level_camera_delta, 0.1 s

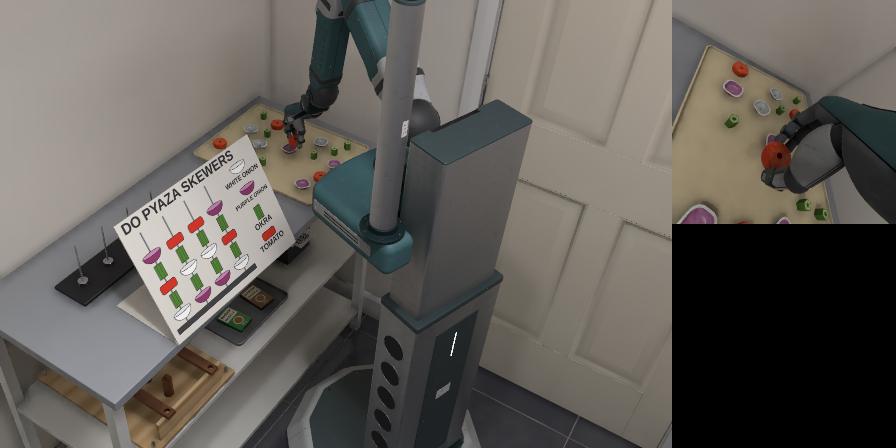R -51 1240 1752, 0 100 0, -48 0 88, 33, tips 15 21 124, 22 69 125, 4 69 125. Base. Camera 1345, 3 66 75, 100 -5 0

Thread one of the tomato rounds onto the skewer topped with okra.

R460461492500491500485t501509499i500495499m500497500 B500500500
